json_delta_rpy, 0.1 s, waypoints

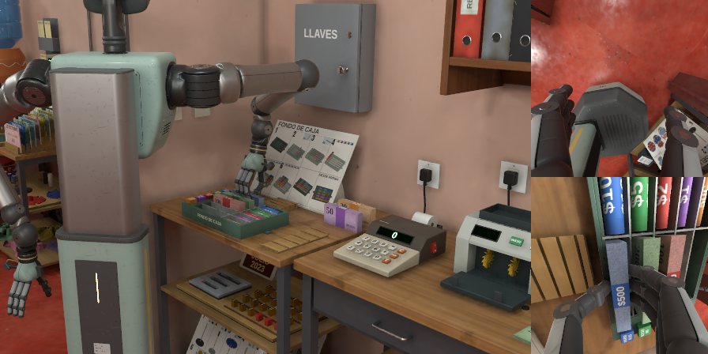R 460 -298 870, -19 15 -97, -74 63 24, 22, tips 0 -21 144, 23 19 146, 0 19 146, -23 19 146. L 134 371 573, 0 0 -100, 97 -25 0, 126, tips 0 76 145, 23 -74 147, 0 -74 147, -23 -74 147. Base. Camera -1645 -671 1518, 95 14 -26, 15 -99 0

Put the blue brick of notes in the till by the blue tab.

{"right": {"position": {"x": 0.0, "y": -0.5, "z": -0.1}, "grip": 0.19, "thumb": {"thumb_x": 0.0, "thumb_y": -0.2, "thumb_z": 0.0}, "index": {"index_x": 0.0, "index_y": 1.0, "index_z": 0.0}, "middle": {"middle_x": 0.0, "middle_y": 0.8, "middle_z": 0.0}, "ring": {"ring_x": 0.0, "ring_y": 0.8, "ring_z": 0.0}}, "left": {"position": {"x": -0.1, "y": 0.3, "z": 0.0}, "rotation": {"roll": -0.2, "pitch": -0.1, "yaw": -0.2}}, "base": {"forward": -0.3, "left": -0.4, "turn_left": 0.0}}
